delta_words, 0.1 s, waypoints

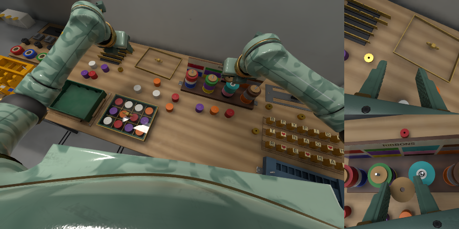R 226 409 364, 6 87 49, 99 1 -14, 37. L -198 387 485, 9 82 57, 99 -1 -14, 47. Base. Camera 568, 0 90 43, 100 0 0

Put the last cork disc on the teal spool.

R right 1 tipaway 0 close 6 L right 2 up 1 near 1 B516544422
